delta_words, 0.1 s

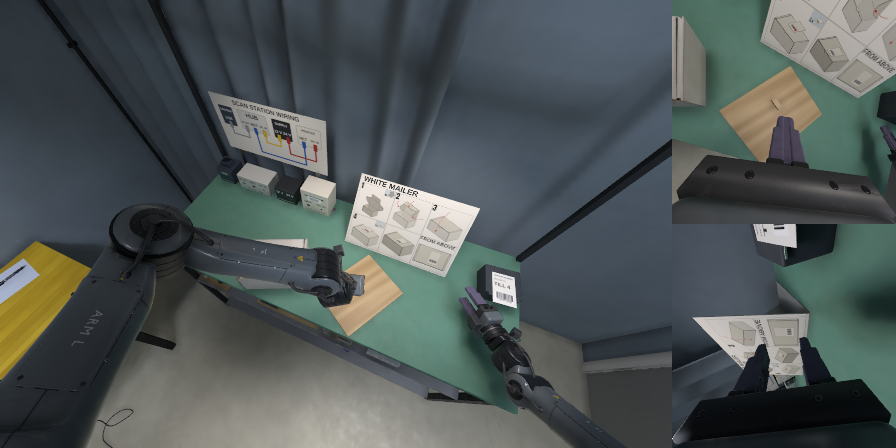R 435 828 269, -12 36 93, -8 93 -37, 44. L 51 728 284, 26 86 45, 96 -20 -18, 0. Base. Camera 942, 0 83 56, 100 0 0

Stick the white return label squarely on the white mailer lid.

R left 1 L left 1 B489452484
